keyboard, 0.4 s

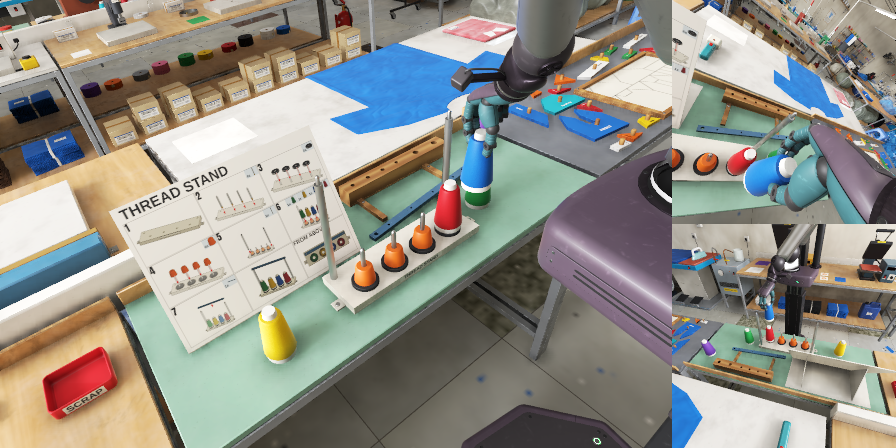R 220 433 713, 0 100 0, -19 0 98, 38, tips 15 18 124, 24 71 125, 6 72 125, -11 43 56, -22 42 51. Base. Camera 690, -7 64 76, 99 11 0

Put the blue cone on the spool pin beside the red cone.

> a76 f12 s8 q4 x14
